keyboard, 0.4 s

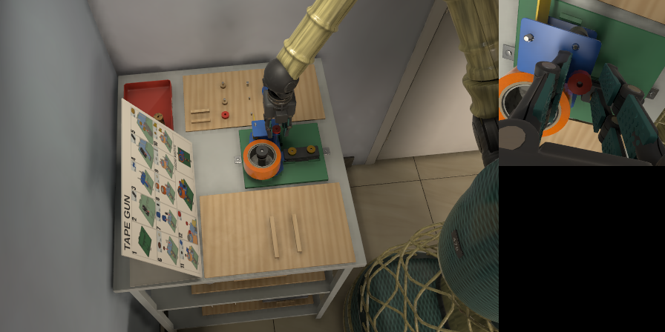R 68 1175 742, 0 100 0, 99 0 11, 33. Base. Camera 1286, -1 89 46, 100 1 0

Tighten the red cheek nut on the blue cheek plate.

> e1 x21
